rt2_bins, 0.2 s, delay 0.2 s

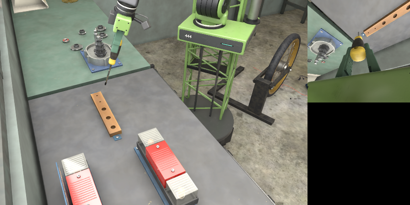R 725 -139 1106, 18 -28 -94, 85 52 0, 31. Base. Camera 1406 381 1566, -68 -36 -64, -47 88 0

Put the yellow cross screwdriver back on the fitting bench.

0 126 127 120 128 128 128 187 128 128 128
